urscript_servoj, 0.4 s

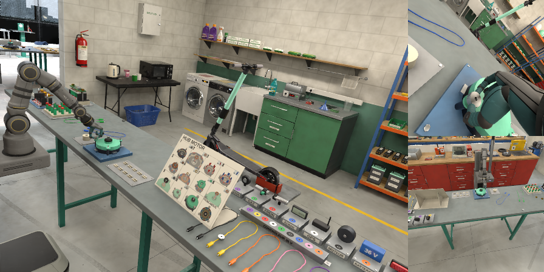R joints 8 7 0 132 4 5 -5, 458 -42 71, 0 -1 -100, 99 -12 0, 12, tips 14 21 91, 15 54 92, 6 38 53. Torso joints 553. Base. Camera -322 -1571 773, 71 62 -34, 69 -71 15
servoj([0.1365, 0.1207, -0.0018, 2.2978, 0.0678, 0.0824, -0.0863])
rq_move(216)
set_thumb([0.014, 0.021, 0.091])
set_index([0.015, 0.054, 0.092])
set_middle([0.006, 0.038, 0.053])
set_torso([0.553])
set_base([0.000, 0.000, 0.0000])

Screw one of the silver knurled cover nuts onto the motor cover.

servoj([-0.7794, 0.1798, -0.8522, 2.3002, -0.6575, 0.1379, 0.9804])
rq_move(255)
set_thumb([0.015, 0.028, 0.088])
set_index([0.016, 0.045, 0.088])
set_middle([0.006, 0.038, 0.052])
set_base([0.000, 0.000, 0.0001])
